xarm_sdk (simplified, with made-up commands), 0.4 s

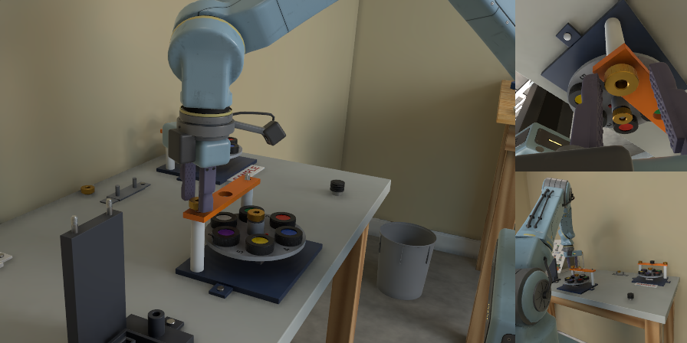R 541 329 114, 1 0 -100, 88 -48 1, 34. Base. Camera 224 867 367, 39 -86 -32, -90 -43 5
arm.set_servo_cartesian([540.9, 328.8, 113.6, 179.5, -0.2, 61.3])
arm.set_gripper_position(407)
base.move(0.0, 0.0, 0.0)

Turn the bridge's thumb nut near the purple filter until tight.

arm.set_servo_cartesian([539.6, 315.6, 112.8, 179.7, 0.5, 112.1])
base.move(-0.1, 0.0, 0.0)
